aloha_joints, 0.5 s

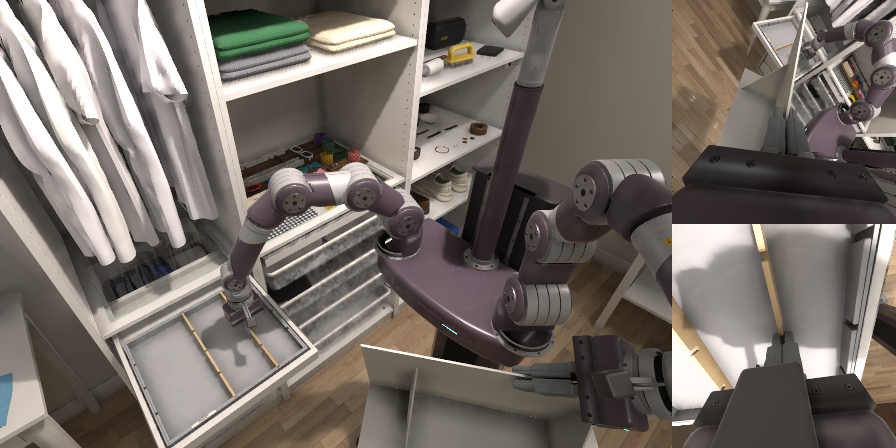R joints 23 46 24 79 0 30 68, 473 -360 26, 1 -1 -100, -100 0 -1, 5. L joints 50 -3 18 89 -139 -104 -90, 328 285 461, 23 -72 -65, -70 -59 41, 7. Torso joints 800. Base. Camera 685 348 959, -48 -62 -63, -77 63 -4
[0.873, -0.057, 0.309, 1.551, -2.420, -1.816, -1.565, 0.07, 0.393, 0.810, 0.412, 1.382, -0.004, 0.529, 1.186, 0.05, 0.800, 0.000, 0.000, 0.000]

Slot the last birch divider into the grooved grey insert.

[0.873, -0.055, 0.308, 1.548, -2.418, -1.821, -1.561, 0.00, 0.395, 0.818, 0.410, 1.375, 0.003, 0.538, 1.178, 0.18, 0.800, 0.000, 0.000, 0.000]
